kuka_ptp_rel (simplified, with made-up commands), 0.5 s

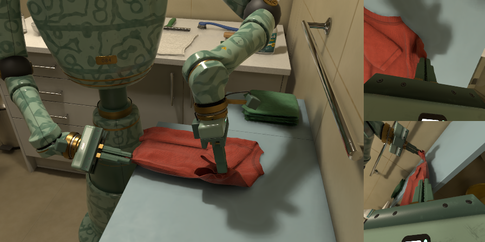R joints 5 8 -27 78 117 -49 -54, 411 30 36, 40 91 -10, 71 -38 -59, 3. L joints 61 36 -78 87 76 -96 149, 527 235 77, 27 16 -95, 90 -39 19, 3. Torso joints 478. Base. Camera 1010 45 539, -81 17 -56, 20 98 0

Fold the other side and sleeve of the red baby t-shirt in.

R: PTP_REL {A1 -3.03, A2 -0.94, A3 1.26, A4 4.50, A5 -5.70, A6 -0.07, A7 -14.39}
R: GRIP(0.0)
L: PTP_REL {A1 -1.87, A2 6.81, A3 0.63, A4 10.82, A5 -2.52, A6 1.07, A7 4.04}
L: GRIP(5.3)
